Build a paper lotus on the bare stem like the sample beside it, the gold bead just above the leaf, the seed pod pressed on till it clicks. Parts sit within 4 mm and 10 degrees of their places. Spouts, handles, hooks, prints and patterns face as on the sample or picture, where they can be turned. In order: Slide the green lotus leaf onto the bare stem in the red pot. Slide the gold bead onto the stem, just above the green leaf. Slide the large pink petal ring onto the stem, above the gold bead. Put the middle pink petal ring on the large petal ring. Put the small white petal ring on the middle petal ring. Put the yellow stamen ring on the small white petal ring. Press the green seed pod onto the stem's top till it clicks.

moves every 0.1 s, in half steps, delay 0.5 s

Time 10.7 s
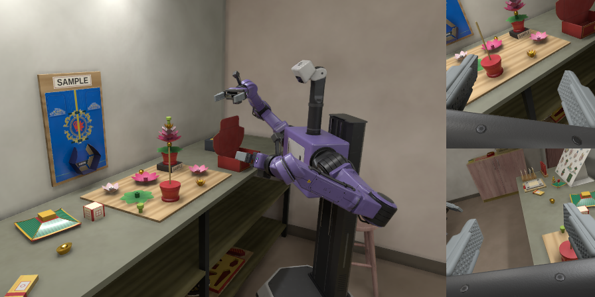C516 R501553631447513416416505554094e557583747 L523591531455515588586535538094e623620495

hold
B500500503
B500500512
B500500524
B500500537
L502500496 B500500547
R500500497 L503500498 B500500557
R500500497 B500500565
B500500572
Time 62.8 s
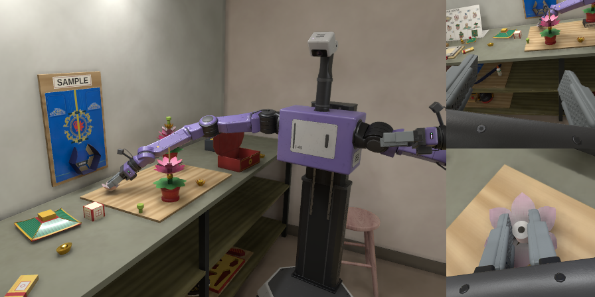C516 R370651613424561479474500597020e483590661 L618564494406515531535535587094e714593538

R597388478500494500500
R601390477500494500500
R604394477500494500500
R610400475500492500500
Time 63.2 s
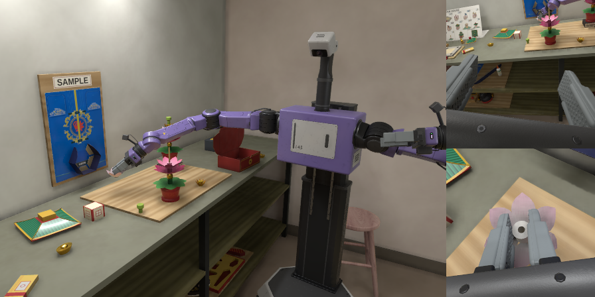C516 R379632612424561477471500596020e486583674 L618564494406515531535535587094e714593538

R614406474
R621416473502492499500
R627426471502494499500
R632442470502494499500
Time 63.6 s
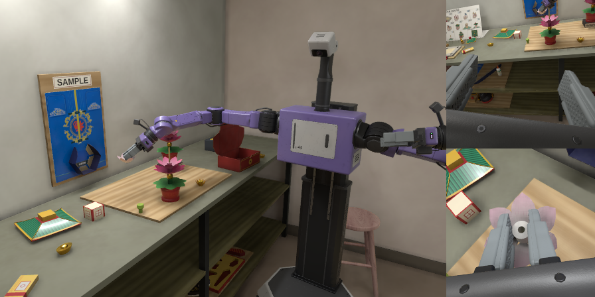C516 R394614608425561474468500595020e491582685 L618564494406515531535535587094e714593538

R633460472502494499500
R621476473
R600492478500496500500
R569500484
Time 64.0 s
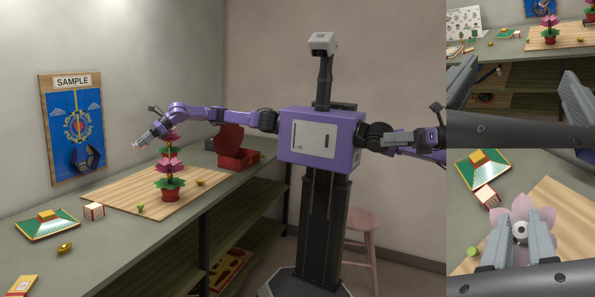C516 R411599604426561472465500594020e494582691 L618564494406515531535535587094e714593538

R538504490
hold
hold
hold
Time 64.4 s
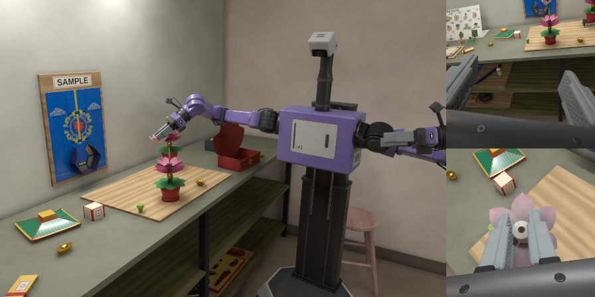C516 R432591600427561470462500592020e496582693 L618564494406515531535535587094e714593538

hold
R500512500
R500522500
R500532500
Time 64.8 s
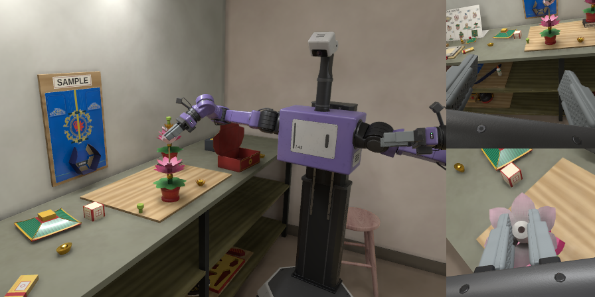C516 R441591598427561469461500592020e496582694 L618564494406515531534535587094e714593538

R500534500
R500546500
R500560500
R501574502
R501576502
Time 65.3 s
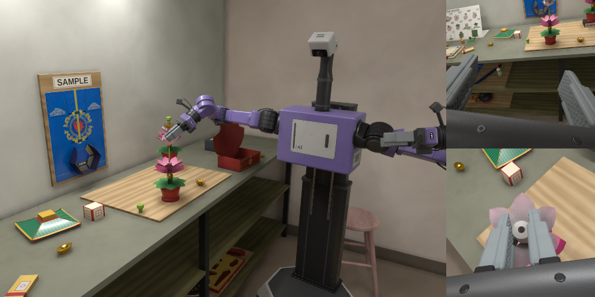C516 R441592598427561469461500592020e496583694 L618564494406515531534535587094e714593538

R501566502
R500550500
R500530500
R500514500
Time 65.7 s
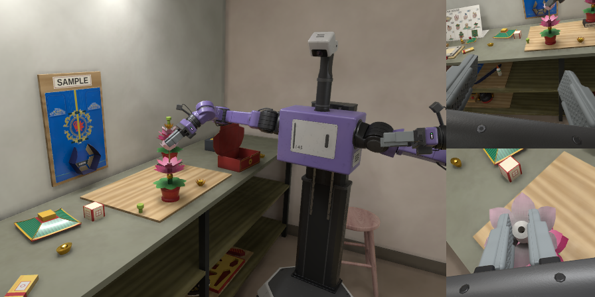C516 R441599598427561469461500592020e497584695 L618564494406515531534535587094e714593538

hold
hold
hold
R500500500502500499510
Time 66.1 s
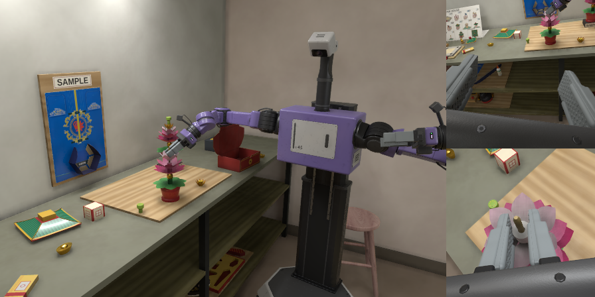C516 R441610598427561469461500592020e499585697 L618564494406515531534535587094e714593538

R500500500500500500507
hold
R501500502500500500500
hold
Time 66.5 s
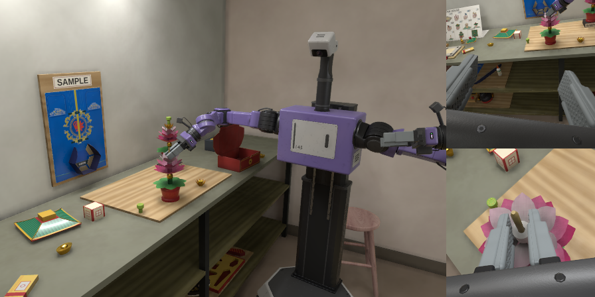C516 R441612598427561469461500592020e499585697 L618564494406515531534535587094e714593538

hold
R500500500
hold
hold
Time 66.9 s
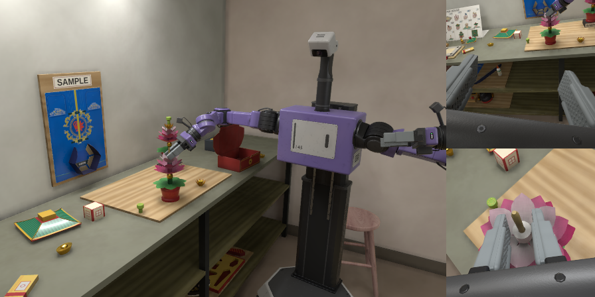C516 R441612598427561469461500592027e499585697 L618564494406515531534535587094e714593538

R512488506502500493500
R527476515505502483500
R545472528507504474500
R558480541511508466500
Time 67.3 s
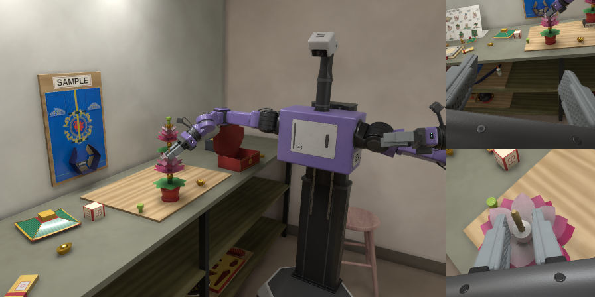C516 R441612598427561469461500592027e499585697 L618564494406515531534535587094e714593538

R564502556514508459500e512498516
R566524568515510455500e519500521
R566548578517510451500e527502532
R564564585517510451505
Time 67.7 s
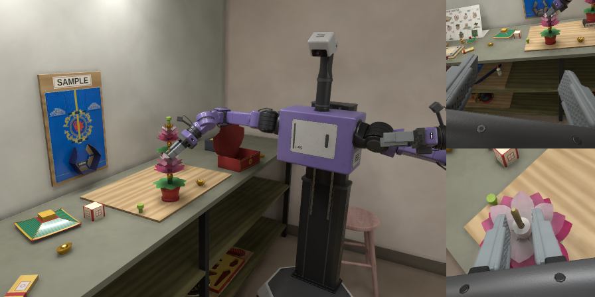C516 R443610599430565470461500592027e499585697 L618564494406515531534535587094e714593538

R562576589516510449500
R560586590516510449500
R559594591516510449500
R559600591517510451500
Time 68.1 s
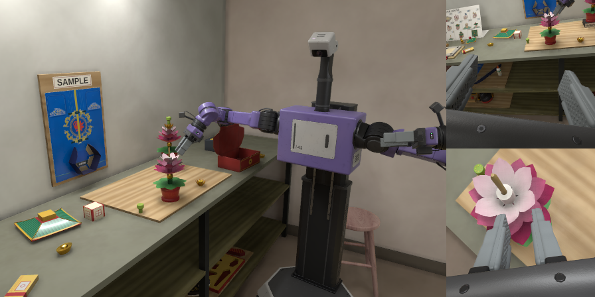C516 R453610608444580478466502594027e501585699 L618564494406515531535535587094e714593538

R555602586516510452500
R552602579515508455500
R540590560513506465500
R528572542509504475500
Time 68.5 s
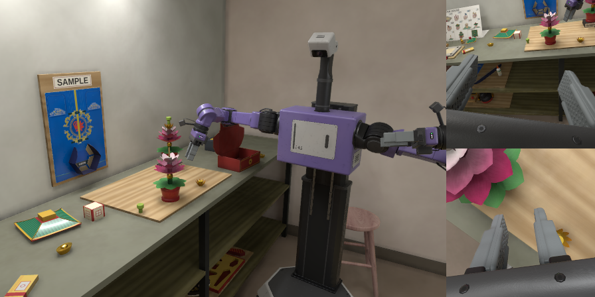C516 R463622621467594488471502596032e507586705 L618564494406515531535535587094e714593538

R514546522
R506524511502502493500
hold
hold
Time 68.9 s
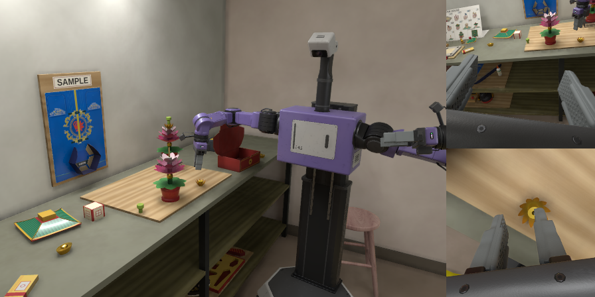C516 R471638635492600497476501597032e514588710 L618564494406515531535535587094e714593538

hold
R500520500500500500495
R500542500
R500558500
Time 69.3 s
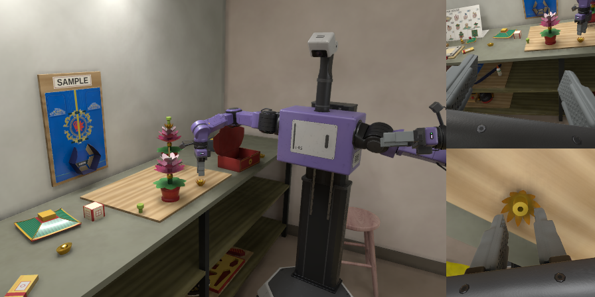C516 R474646639500600500478500598032e515588712 L618564494406515531534535587094e714593538

R500558500e493500495
R500542500e495496497
hold
hold
hold
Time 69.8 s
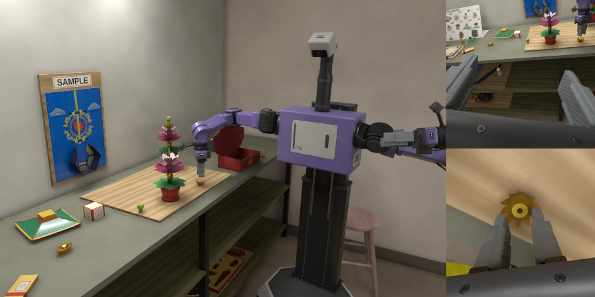C516 R474648639500600500478500598027e515588711 L618564494406515531534535587094e714593538

hold
R500500500500500500490
hold
hold
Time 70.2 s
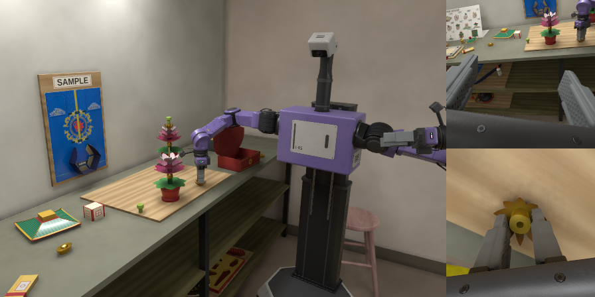C516 R474656639500600500478500598027e514588711 L618564494406515531534535587094e714593538

hold
R500496500
R499480498500498500497
R498456497
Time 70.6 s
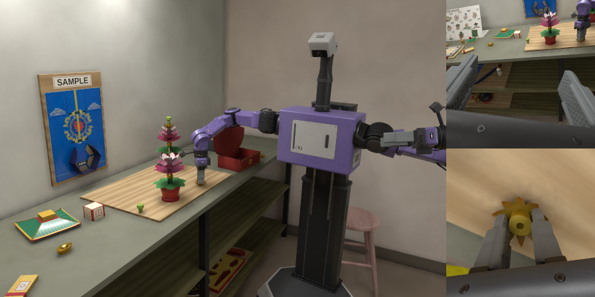C516 R474656639500600500478500598022e514588711 L618564494406515531534535587094e714593538

R491426489500496500500
R484402477500494500500
R474386464500492500500
R466380453500490500500
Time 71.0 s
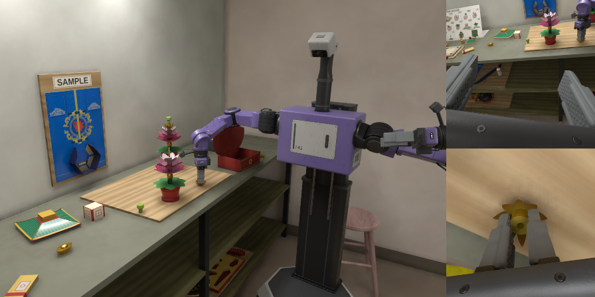C516 R474656639500600500478500598019e514588711 L618564494406515531534535587094e714593538

R460380445500490500500
R455382439500490500500
R451386434500492500500
R449388431500492500500
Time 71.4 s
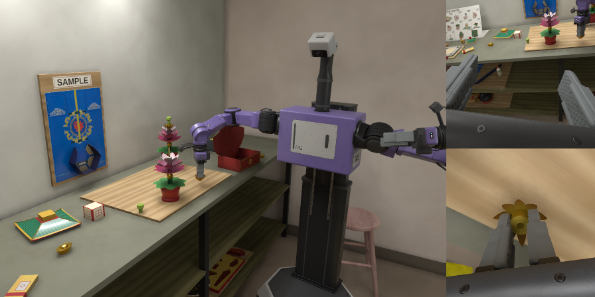C516 R473647637500600500476500597019e514587710 L618564494406515531534535587094e714593538

R447392430500492500500
R446394428500492500500
R442398423500490500500
R440402420500490500500
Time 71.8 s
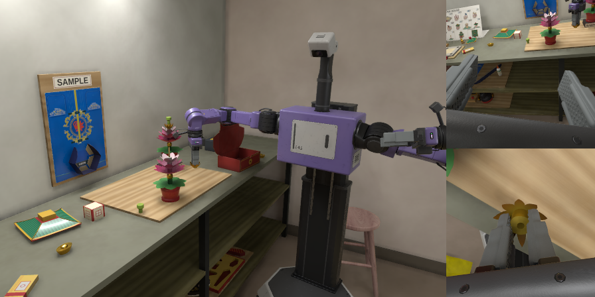C516 R467628630500600500471500596019e505584703 L618564494406515531534535587094e714593538

R437414417
R439428418501494502500
R446452428501494502500
R456474443
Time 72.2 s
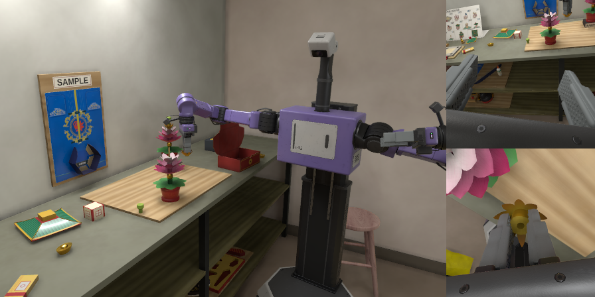C516 R458610619500600500467500594019e494581690 L618564494406515531534535587094e714593538

R472490464
hold
hold
R498500501498500501500
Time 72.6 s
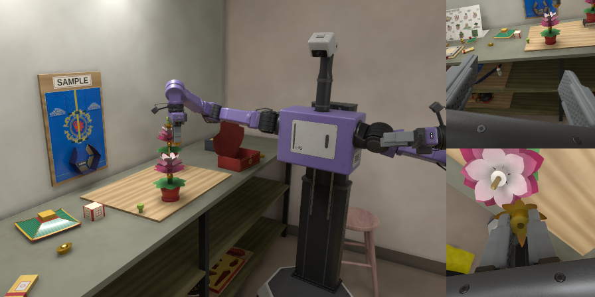C516 R449596606501600500463500593019e486575673 L618564494406515531534535587094e714593538

hold
hold
hold
R498512501
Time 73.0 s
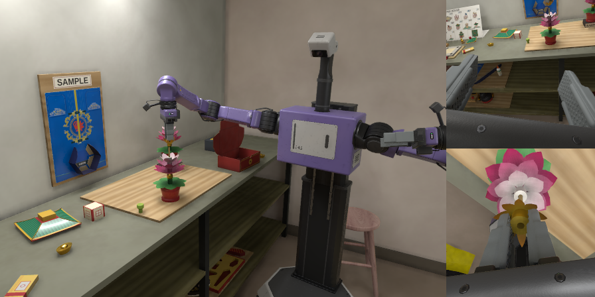C516 R443593598501600501461500592019e484571663 L618564494406515531534535587094e714593538

R497524500
R497532500
R498538501
R500546500
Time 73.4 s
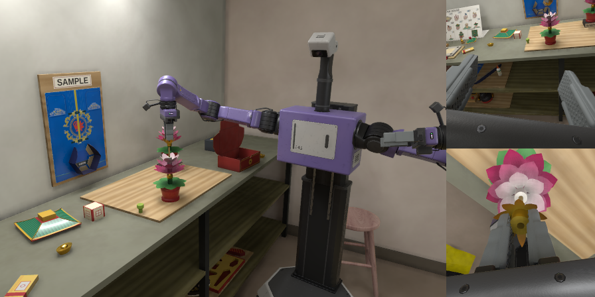C516 R443593598500600500461500592019e484572663 L618564494406515531534535587094e714593538

R500558500
R500556500
R500548500
R500530500
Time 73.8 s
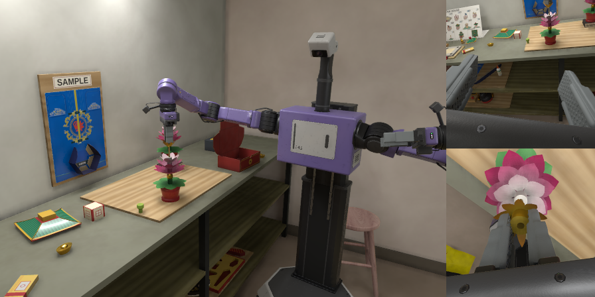C516 R443596598500600500461500592019e484573664 L618564494406515531534535587094e714593538

hold
hold
hold
hold
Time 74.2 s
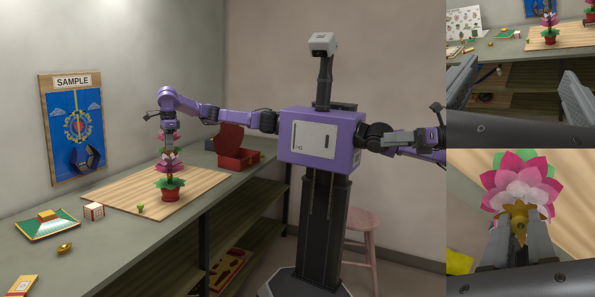C516 R443604599500600500461500592019e484576666 L618564494406515531534535587094e714593538

R498502501500500500507
hold
hold
hold
hold
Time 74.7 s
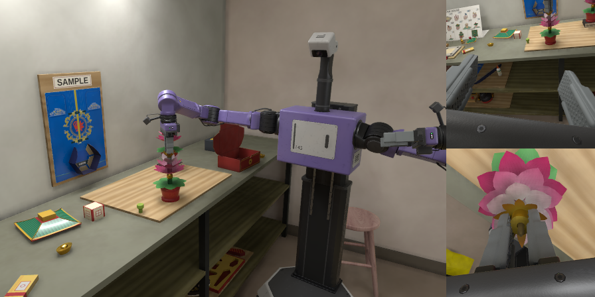C516 R443607598500600500461500592019e484578667 L618564494406515531534535587094e714593538

hold
R500494500
R500484500
R500474500
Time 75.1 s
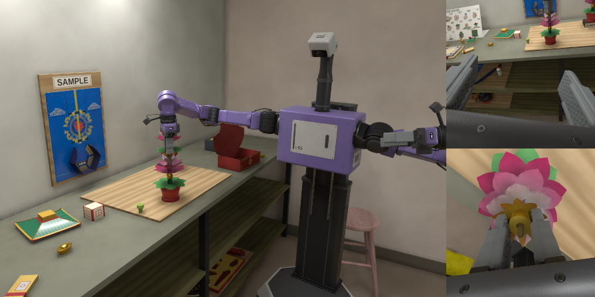C516 R443607599500600500461500592026e484578667 L618564494406515531534535587094e714593538

R502470499
R502474499
hold
hold
